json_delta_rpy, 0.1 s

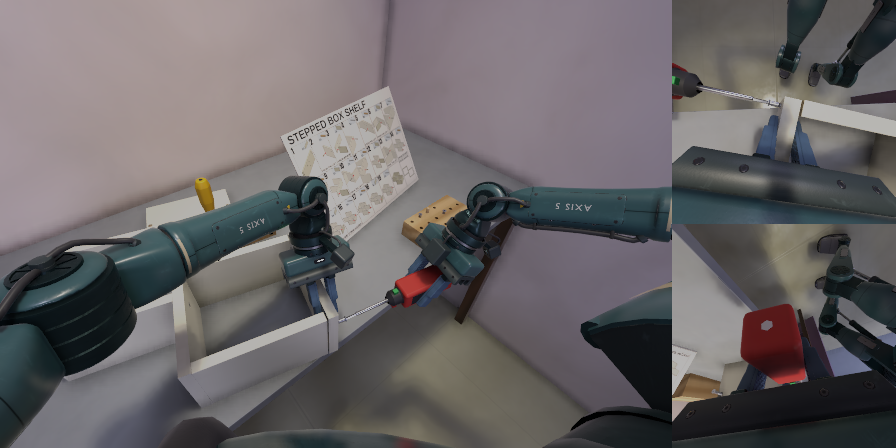R 383 -307 86, 0 51 -86, -100 -4 -2, 42. L 404 -131 95, -38 -1 -93, -4 100 0, 18. Base. Head -22 42. Camera 106 -31 578, 69 -28 -67, -37 -93 0

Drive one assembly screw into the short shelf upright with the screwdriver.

{"right": {"grip": 0.29}, "left": {"grip": 0.00}}
